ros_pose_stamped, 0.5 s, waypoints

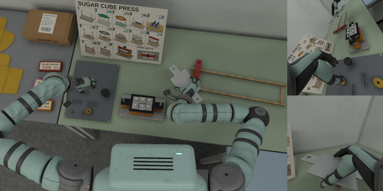R 472 -141 178, 60 21 -77, 51 -84 17, 76, tips 12 -6 104, 18 78 105, 4 86 105. L 438 287 144, 0 0 -100, -58 82 0, 36, tips 13 -15 104, 20 -64 105, 5 -64 105. Base. Camera 83 21 1234, 29 1 -96, 4 -100 0
right_pose: {position: {x: 0.4721, y: -0.1406, z: 0.1777}, orientation: {x: -0.899, y: -0.279, z: -0.337, w: 0.012}}
right_gripper: {position: 0.0758}
right_thumb: {thumb_x: 0.0116, thumb_y: -0.0063, thumb_z: 0.1044}
right_index: {index_x: 0.0183, index_y: 0.0782, index_z: 0.1055}
right_middle: {middle_x: 0.0038, middle_y: 0.0861, middle_z: 0.1051}
left_pose: {position: {x: 0.4384, y: 0.2867, z: 0.1439}, orientation: {x: -0.302, y: 0.953, z: 0.002, w: 0.001}}
left_gripper: {position: 0.0364}
left_thumb: {thumb_x: 0.0126, thumb_y: -0.0149, thumb_z: 0.1044}
left_index: {index_x: 0.0203, index_y: -0.0638, index_z: 0.1049}
left_middle: {middle_x: 0.0054, middle_y: -0.0638, middle_z: 0.1050}
base: {forward: 0.0000, left: 0.0000, turn_left: 0.000}

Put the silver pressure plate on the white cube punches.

right_pose: {position: {x: 0.4361, y: -0.0510, z: 0.1821}, orientation: {x: -0.828, y: -0.448, z: -0.329, w: 0.077}}
right_gripper: {position: 0.0599}
right_thumb: {thumb_x: 0.0146, thumb_y: 0.0277, thumb_z: 0.1064}
right_index: {index_x: 0.0170, index_y: 0.0548, index_z: 0.1036}
right_middle: {middle_x: 0.0035, middle_y: 0.0680, middle_z: 0.1043}
left_pose: {position: {x: 0.4382, y: 0.2869, z: 0.1440}, orientation: {x: -0.299, y: 0.954, z: 0.001, w: 0.001}}
left_gripper: {position: 0.0369}
left_thumb: {thumb_x: 0.0127, thumb_y: -0.0141, thumb_z: 0.1044}
left_index: {index_x: 0.0203, index_y: -0.0643, index_z: 0.1047}
left_middle: {middle_x: 0.0054, middle_y: -0.0639, middle_z: 0.1049}
base: {forward: 0.0002, left: -0.0002, turn_left: 0.000}
